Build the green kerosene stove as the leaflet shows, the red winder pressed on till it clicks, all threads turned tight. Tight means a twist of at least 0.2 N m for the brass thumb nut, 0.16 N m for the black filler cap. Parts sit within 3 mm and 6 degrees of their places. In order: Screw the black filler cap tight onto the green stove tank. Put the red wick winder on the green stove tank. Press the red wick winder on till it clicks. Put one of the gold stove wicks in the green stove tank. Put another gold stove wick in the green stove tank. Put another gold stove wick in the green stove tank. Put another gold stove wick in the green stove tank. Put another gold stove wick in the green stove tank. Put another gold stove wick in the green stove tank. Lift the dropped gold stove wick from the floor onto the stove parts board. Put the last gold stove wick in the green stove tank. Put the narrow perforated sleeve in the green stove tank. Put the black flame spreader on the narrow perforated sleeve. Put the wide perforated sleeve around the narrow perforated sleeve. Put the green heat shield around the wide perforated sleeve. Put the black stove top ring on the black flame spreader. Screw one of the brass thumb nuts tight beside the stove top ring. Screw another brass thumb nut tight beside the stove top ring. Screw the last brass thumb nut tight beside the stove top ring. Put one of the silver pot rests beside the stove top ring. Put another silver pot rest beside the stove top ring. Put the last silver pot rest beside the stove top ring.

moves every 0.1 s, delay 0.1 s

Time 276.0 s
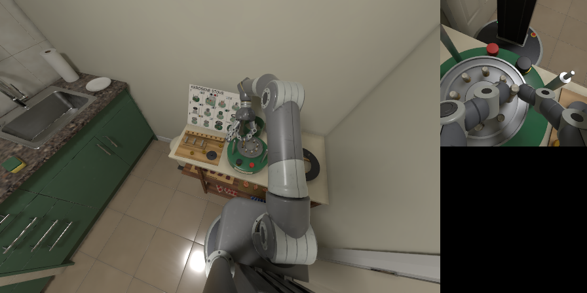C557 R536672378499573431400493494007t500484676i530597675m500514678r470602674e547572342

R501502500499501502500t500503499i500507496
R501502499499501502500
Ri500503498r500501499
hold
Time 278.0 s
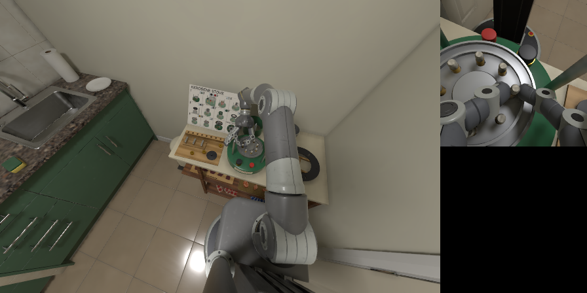C557 R536686378497571429401490495007t500484675i530607670m500515678r470606670e547582346

R501500500t500501500i500499500m500498499r500499500
R500499500t500499500i500501499m500501500r500501499
Rt500497500i500502498m500502500r500502499
Rt500496500m500503500
R501499500t500495500m500504500
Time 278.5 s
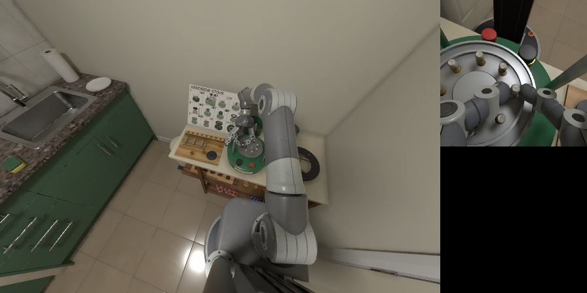C557 R536686378497571429401490495009t500484675i530605670m500516678r470605671e547582346

R501497500t500493501i500509495m500504500r500509494
R501486500t500493501i500514491r500513491
R500471500t500497501i500514491r500514490
R500455501t500499500i500510493r500510492
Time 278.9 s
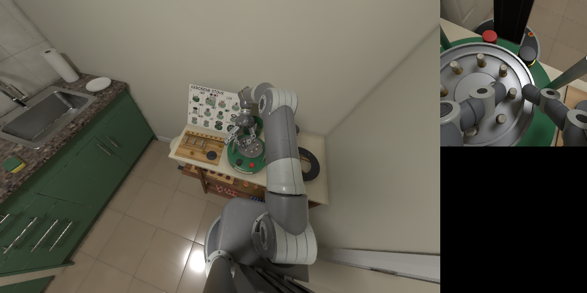C557 R536684378497571429401490495019t500478676i530614666m500520678r470613666e547580345

R503446503501499500500i500505495r500506495
R513455510504498502500i500502498
R523470519508496503500i500503497r500502498
R534485530512494504500i500503497
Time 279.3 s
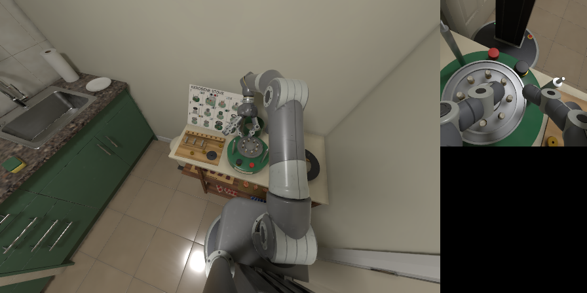C557 R539664381497573432401489493020t500477676i530621661m500521678r470624658e549568340

R542494537515493505500i500505496
R545497540516492505500
R547497540517492505500
R546498540517492504500
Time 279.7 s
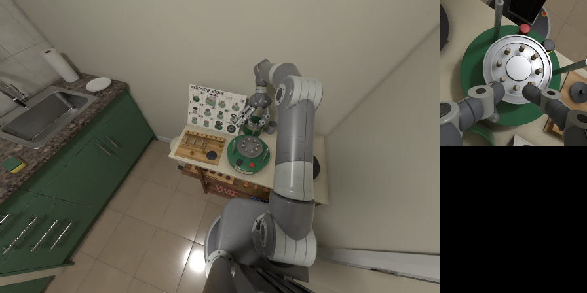C557 R556659396497586449403485480020t500477676i530622659m500521678r470624657e556567338

R546498541517491503500
R546498541518490502500
R546499540518490502500
R545506540518491502500
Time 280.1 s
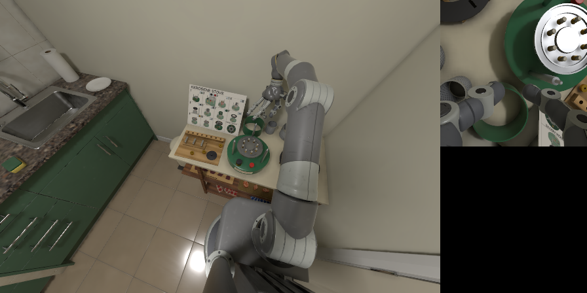C557 R576658414498596471408487463020t500477676i530623658m500521678r470624657e566571338

R543516538517491501500
R535534531514493500500
R524549523510495500500
R513560513506497500500
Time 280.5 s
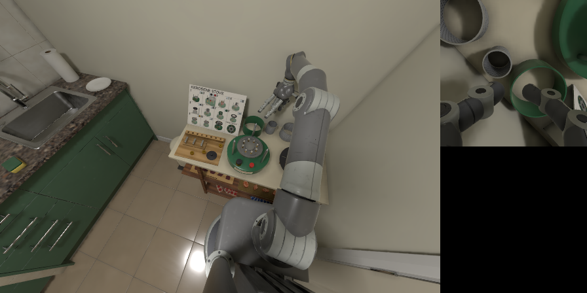C557 R594665430498600493414495450020t500477676i530623658m500521678r470624657e575580340

R505563506
R500552501502500500500
R499536500
R499518500
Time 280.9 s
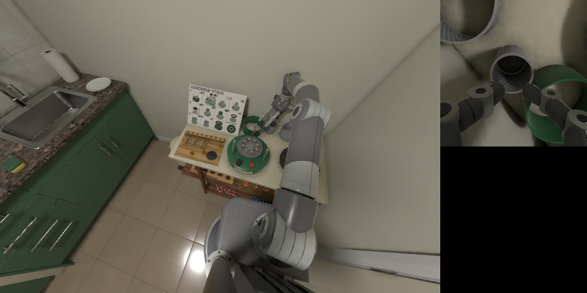C557 R598692433498600498415497447020t500477676i530623658m500521678r470624657e579594343

R499507500
hold
hold
R501499499t500496500m500504500
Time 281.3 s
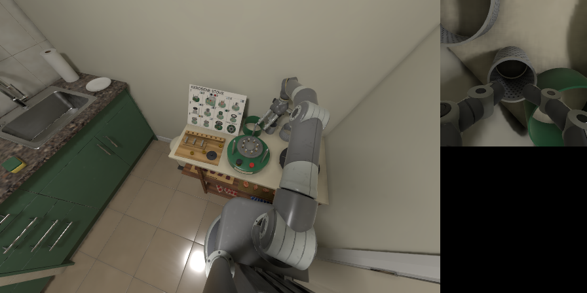C557 R597695434498600498415497447020t500477676i530623658m500521678r470624657e579595343

R501498499t500488500m500512500
R500498499t500480500m500520500
Rt500475500m500525500
Rt500472500m500527500
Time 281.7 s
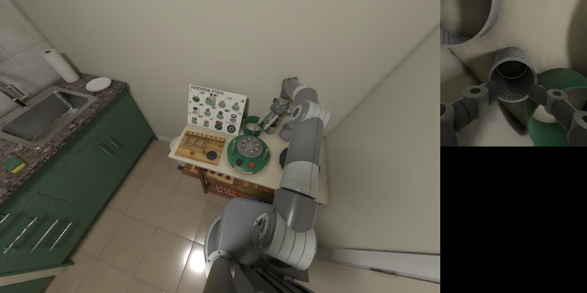C557 R598694433498600498415497447041t500467676i530623658m500531679r470624657e579594343

Rt500478500m500521500
hold
Rm500505499
R500501500t500504499i500501499m500497499
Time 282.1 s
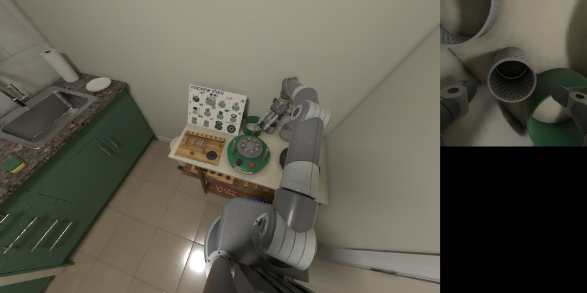C557 R598694433498600498415497447094t500441676i530623658m500558679r470624657e579594343

R500507500
R500513500501500500500t500505500m500495500
R500517500t500503500i500502498m500495500
R500518499i500502498m500497500
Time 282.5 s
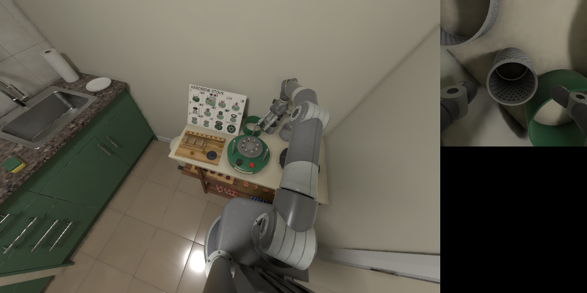C557 R598697433498600499415497447089t500444676i530623659m500556678r470624657e579595343

R500518499t500505500i500499500m500492500r500496503
R500515500t500501500i500502498m500497500r500500501
R500508500i500505496m500500501r500501499
Ri500503497m500502500
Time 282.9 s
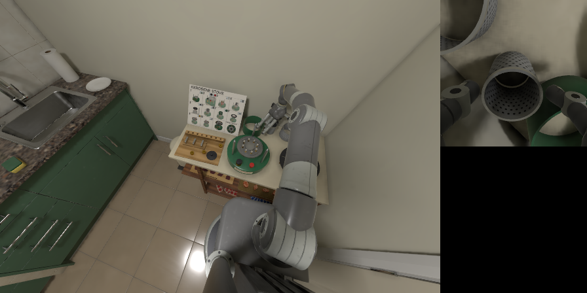C557 R598705433498600499415498447079t500447676i530619662m500549678r470622659e580599344

Ri500504496m500502500
Ri500502498
Rt500504500m500496500
R500500500500498500500t500505500m500495500
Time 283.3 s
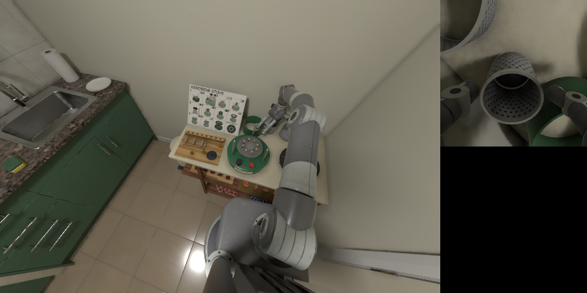C557 R597705433498600499415498447082t500446676i530624657m500551678r470624657e580600344

R500500500500496500500t500505500m500495500
R500500500500499500500t500505500m500495500
R500500500500503500500t500505500m500495500
Rt500505500m500495500
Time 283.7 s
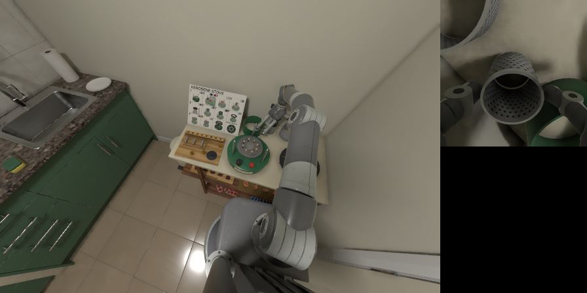C557 R598705433498600499416498445072t500451676i530625657m500546678r470624657e580600344

Rt500505500m500495500
Rt500503500i500499501m500495499r500500501
Rt500508499i500494505m500486498r500496504
Rt500514497i500493506m500478495r500493506
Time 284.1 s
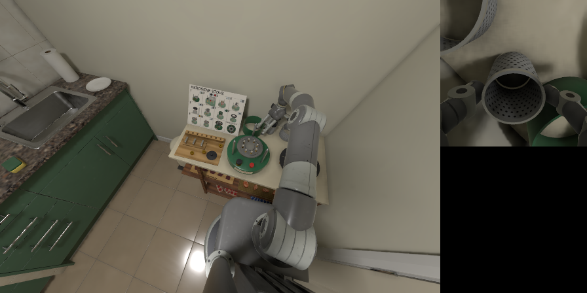C557 R597705433498600499415498447066t500454676i530624657m500543678r470625657e580600344

Rt500515497i500492506m500477495r500493506
Rt500517497i500492506m500476495r500492506
Ri500492506r500492506
R500497500i500492505r500492506
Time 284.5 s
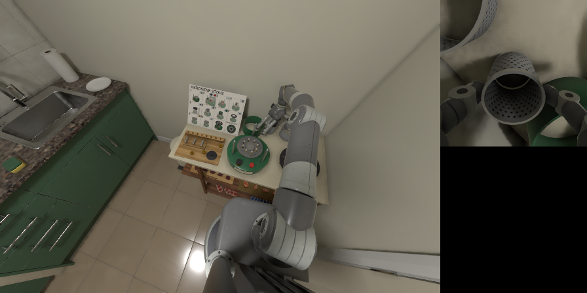C557 R597706433498600499415498447064t500455676i530615665m500542678r470616664e580600344

R500486500i500492505r500492505
R500472500i500492505r500492505
R500454500i500492505r500492505
R500441499i500492505r500492504
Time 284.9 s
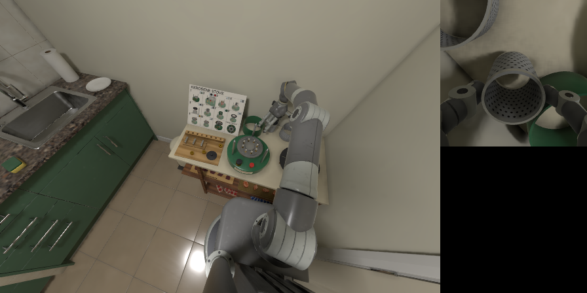C557 R597697433498600499415498447064t500455676i530605671m500542678r470606671e580596343

R497435496i500493504
R493436492
R485441484499498500500r500496502
R477448474499497500500
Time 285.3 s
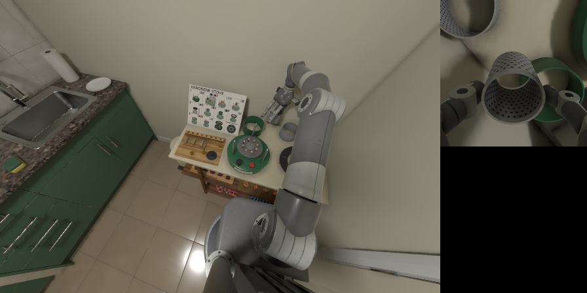C557 R595669431498600500415498447064t500455676i530597676m500542678r470599675e578578338

R469458465499496500500
R464468459499495500500
R461475456499495501500
R460478454499495501500
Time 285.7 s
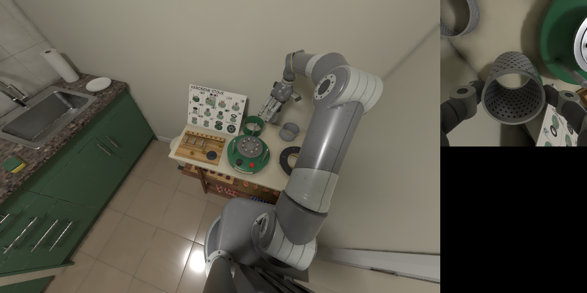C557 R582653415499600500419499441063t500455676i530597676m500542678r470596676e573554325

R459479453499495500500
R458480452499495500500
R457482452498494501500
R458487453498494501500
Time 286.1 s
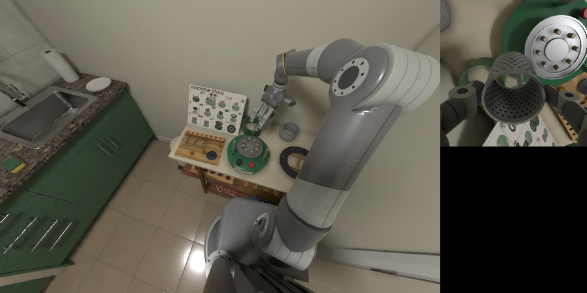C557 R564644395499600500424499435063t500455676i530597676m500542678r470595676e566536307

R464503460499495501500
R471520468499496501500
R481539479
R490553489499499500500
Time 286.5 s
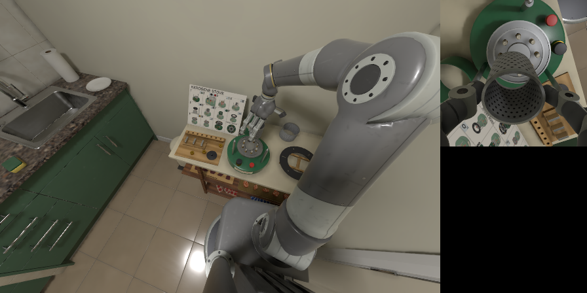C557 R549647379499600499429499430063t500455676i530597676m500542678r470595676e559528295

R496549495
R498534499
R500517499
hold
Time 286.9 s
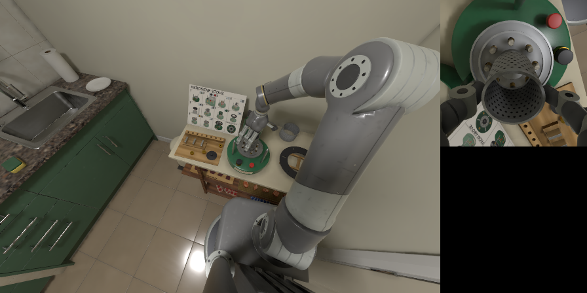C557 R547666376499600498429498429063t500455676i530597676m500542678r470595676e561532303

hold
R500499500
R500500500
R500503500
R500507500
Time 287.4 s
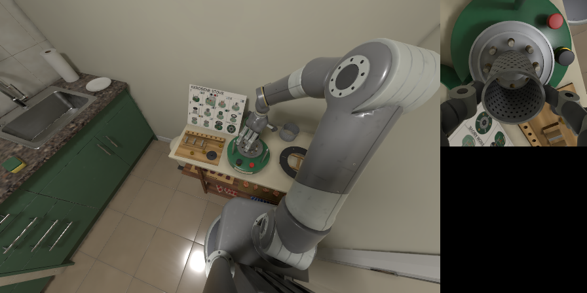C557 R547667377499600499429498429063t500455676i530597676m500542678r470595676e561533304

R500510501500500501500
R501511501
R501512500
R500512499
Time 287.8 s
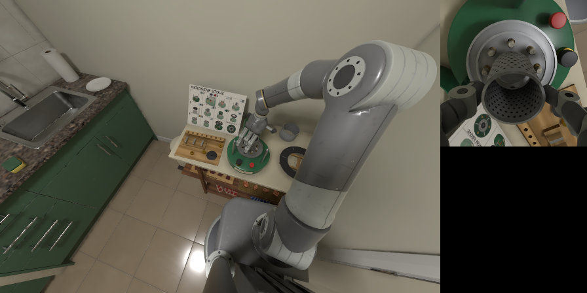C557 R548671377498600498429497429063t500455676i530597676m500542678r470595676e562535307

R499508500
R500503500
hold
hold
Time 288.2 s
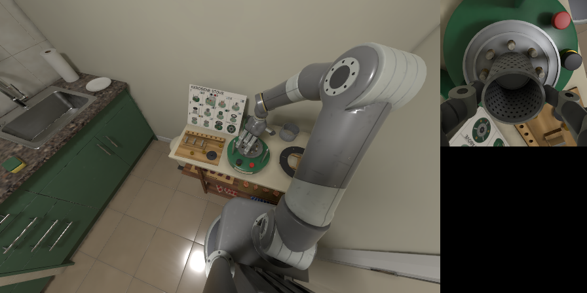C557 R548674377498600498429497429063t500455676i530597676m500542678r470595676e562536308

R500498500t500513498m500481496r500499500
Rt500505499m500492499
Rt500499500m500501500r500501500
Rt500498500m500502500r500501500
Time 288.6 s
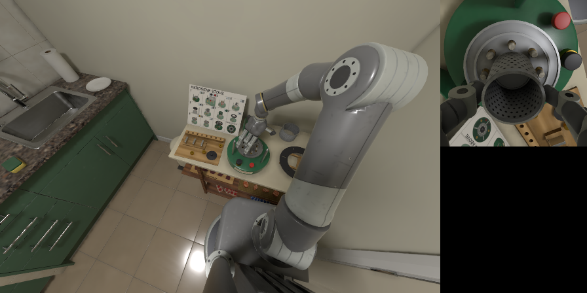C557 R548674377498600499429497429064t500455676i530597676m500542678r470594676e562536308

Rt500497500m500503500
R500497500t500496500m500503500
R500487500t500494500i500512493m500506500r500513493
R500474500t500496500i500520488m500505500r500520488
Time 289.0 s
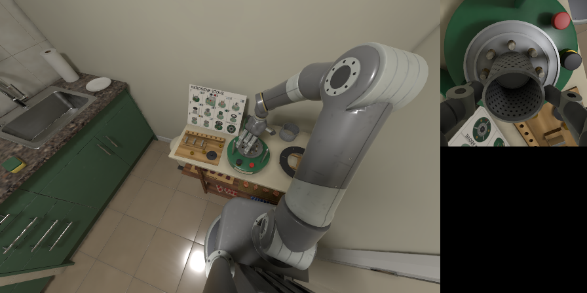C557 R548673377498600499429497429070t500452676i530597676m500546678r470596676e562536308

R499461499i500520487m500503500r500520487
R497455499i500513490r500515490
R488467500i500506495r500511492
R476485500r500507494
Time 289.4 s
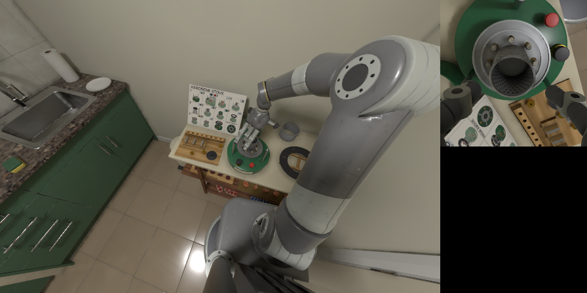C557 R546656377498600499429498429078t500448676i530616664m500550678r470619662e559529298

R460501501
R447511500499500500500i500505496r500503497
R440516499i500505496
R439516500i500505496r500505496
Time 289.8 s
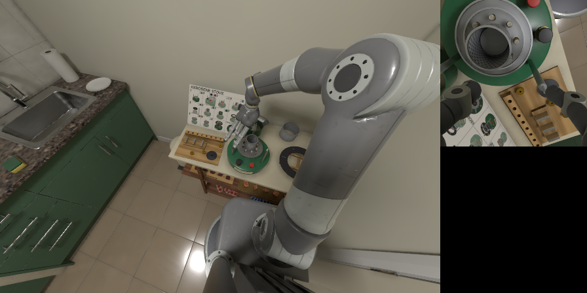C557 R531656377498600498429497430078t500448676i530620662m500550678r470620661e555530301

R439517499500501501500i500503497r500505496
R441519499r500503498
R445526500
R451536500500500501500
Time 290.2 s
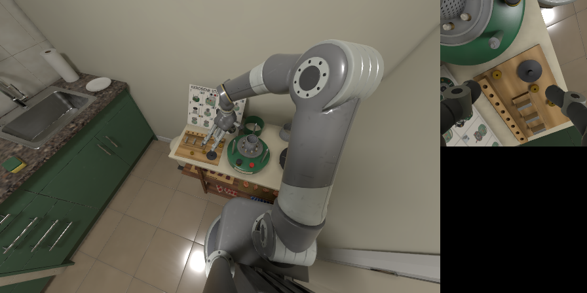C557 R504664376498600497428497430078t500448676i530624658m500550678r470625657e546536310

R463547499e475526529
R475555500500500501500e477529528
R488559500
R497559500
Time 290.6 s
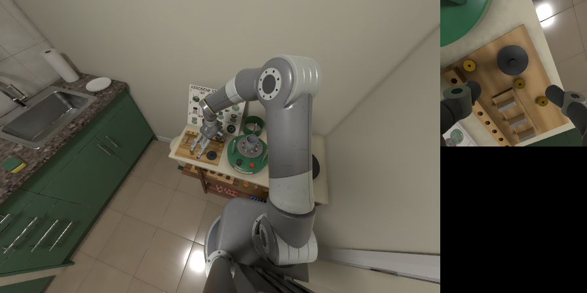C557 R487684376498600496428496431078t500448676i530625657m500550678r470625657e534547323

R502547500
R502532500
R502516500
hold
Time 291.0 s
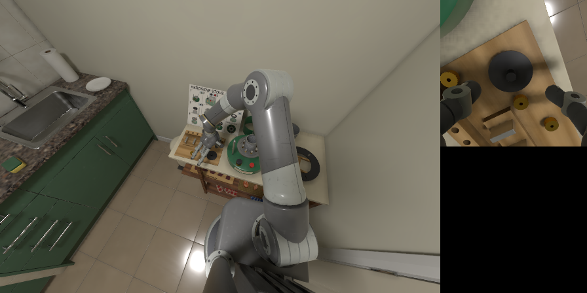C557 R486704376497600496428496430078t500448676i530625657m500550678r470625657e530559332

hold
hold
hold
hold
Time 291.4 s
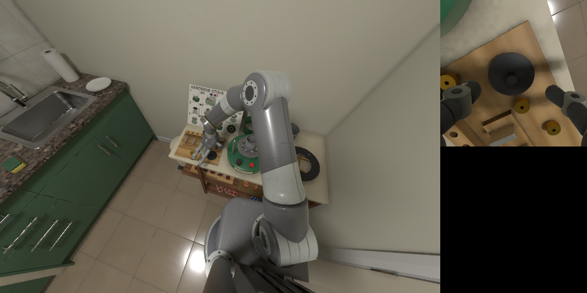C557 R486706376497600497428496430078t500448676i530625657m500550678r470625657e530560333

R500508500t500509500m500492500
R500517500t500512500m500488500
R500521500t500512500m500488500
R500518500t500512500m500488500
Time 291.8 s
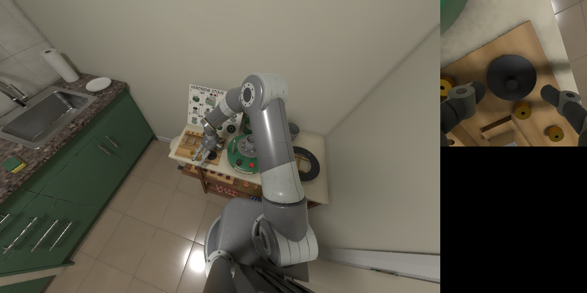C557 R486710376497600497428496430062t500456676i530625657m500542678r470625657e529562334

R500510500t500512500m500488500
R500503500t500512500m500488500
Rt500502500m500497499r500499501
Rt500507498i500496503m500490497r500496504
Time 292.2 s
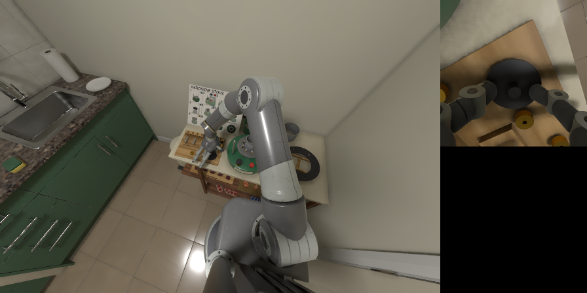C557 R486714376497600497428496430036t500469676i530625657m500528678r470625657e528566336

Rt500512496i500493506m500482494r500493506
Rt500501500i500501499m500500501r500501499
R500500500500497500500t500502502r500503497
Rt500500502m500509503
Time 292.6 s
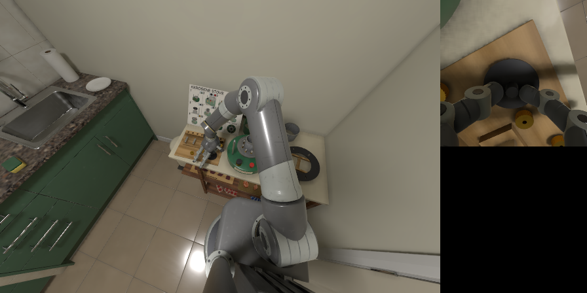C557 R486714376497600497429496430022t500474674i530621660m500520676r470622660e528565336

R500500500500501500500t500502501
R500501500500503500500t500504500
Rt500504500
Rt500504500
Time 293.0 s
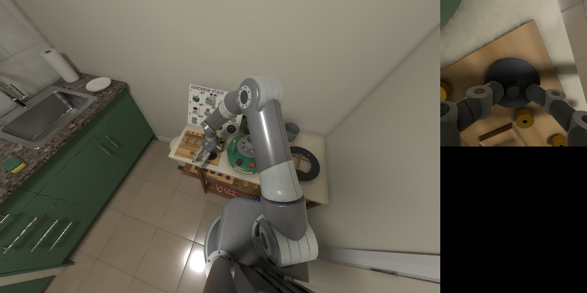C557 R486714377497600497428496430026t500476675i530624657m500526678r470625657e528565336

Rt500504500
Rt500504500
Rt500504500
Rt500504500
Rt500504500
Rt500504500
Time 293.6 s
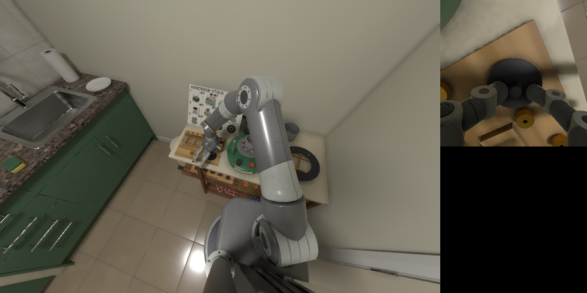C557 R486714377497600497428496431021t500481676i530624657m500526678r470625657e528565336

Rt500504500
Rt500504500
Rt500504500
Rt500504500
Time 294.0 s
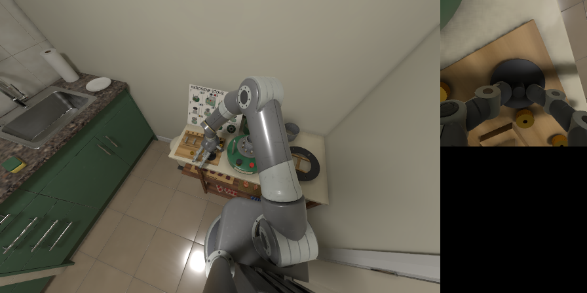C557 R486714377497600497428496431017t500486676i530624657m500526678r470625657e528565336

Rt500504500
Rt500502500
R500500499t500504498i500498502m500491498r500497502
R500492499t500508496i500494505m500483495r500493506
R500479500t500511495i500493506m500479493r500492506
